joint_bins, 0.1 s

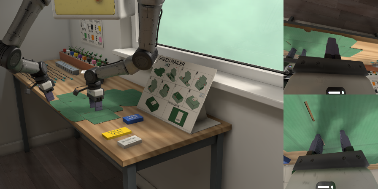R joints 19 -7 -88 66 19 -74 120, 209 140 795, 0 0 -100, 61 79 0, 50. L joints -40 17 15 106 36 -61 -53, 161 383 838, 20 -16 -97, 61 79 0, 0. Torso joints 578. Base. Camera -1323 -676 1421, 89 32 -31, 33 -94 -3

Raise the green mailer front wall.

128 128 128 127 128 128 128 136 127 128 128 121 139 139 117 1 128 128 128 128
